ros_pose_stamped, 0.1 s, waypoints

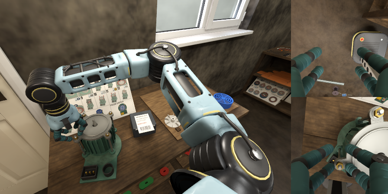R 499 -111 190, 17 -3 -98, -14 -99 1, 17, tips 19 -17 131, 19 17 131, -19 17 131, -19 -17 131. L 303 401 241, 0 0 -100, 0 -100 0, 56, tips 19 36 131, 19 -36 131, -19 -37 131, -19 36 131. Base. Head -49 37. Camera 109 -64 574, 52 -60 -61, -76 -65 0
right_pose: {position: {x: 0.4988, y: -0.1114, z: 0.1904}, orientation: {x: 0.994, y: -0.071, z: 0.087, w: 0.009}}
right_gripper: {position: 0.0174}
right_thumb: {thumb_x: 0.0187, thumb_y: -0.0170, thumb_z: 0.1313}
right_index: {index_x: 0.0186, index_y: 0.0167, index_z: 0.1312}
right_middle: {middle_x: -0.0186, middle_y: 0.0174, middle_z: 0.1309}
right_ring: {ring_x: -0.0186, ring_y: -0.0166, ring_z: 0.1309}
left_pose: {position: {x: 0.3031, y: 0.4007, z: 0.2410}, orientation: {x: 1.000, y: 0.001, z: 0.001, w: 0.002}}
left_gripper: {position: 0.0563}
left_thumb: {thumb_x: 0.0188, thumb_y: 0.0360, thumb_z: 0.1310}
left_index: {index_x: 0.0186, index_y: -0.0364, index_z: 0.1309}
left_middle: {middle_x: -0.0186, middle_y: -0.0365, middle_z: 0.1309}
left_ring: {ring_x: -0.0186, ring_y: 0.0363, ring_z: 0.1310}
base: {forward: 0.0000, left: 0.0000, turn_left: 0.000}
head: {pan: -0.861, tilt: 0.654}

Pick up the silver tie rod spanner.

right_pose: {position: {x: 0.4985, y: -0.1116, z: 0.2122}, orientation: {x: 0.994, y: -0.069, z: 0.087, w: 0.009}}
right_gripper: {position: 0.0183}
right_thumb: {thumb_x: 0.0187, thumb_y: -0.0170, thumb_z: 0.1304}
right_index: {index_x: 0.0186, index_y: 0.0170, index_z: 0.1304}
right_middle: {middle_x: -0.0186, middle_y: 0.0176, middle_z: 0.1310}
right_ring: {ring_x: -0.0186, ring_y: -0.0167, ring_z: 0.1309}
left_pose: {position: {x: 0.3028, y: 0.4008, z: 0.2410}, orientation: {x: 1.000, y: 0.001, z: 0.001, w: 0.003}}
left_gripper: {position: 0.0562}
left_thumb: {thumb_x: 0.0188, thumb_y: 0.0362, thumb_z: 0.1310}
left_index: {index_x: 0.0186, index_y: -0.0366, index_z: 0.1309}
left_middle: {middle_x: -0.0186, middle_y: -0.0367, middle_z: 0.1309}
left_ring: {ring_x: -0.0186, ring_y: 0.0361, ring_z: 0.1310}
base: {forward: 0.0000, left: -0.0002, turn_left: -0.001}
head: {pan: -0.860, tilt: 0.654}
